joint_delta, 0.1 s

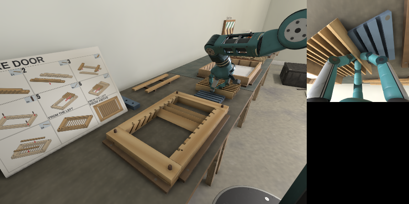R joints 48 14 69 -38 -94 -40, 283 -361 41, 9 -35 -93, 100 3 9, 12, tips 0 -13 153, 13 8 153, -12 7 153. Torso joints 835. Base. Camera 475 393 357, 15 -86 -48, -99 -16 -2

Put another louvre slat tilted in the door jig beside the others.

R500501496500503502488t500505500i499500500m505497500 B500500500
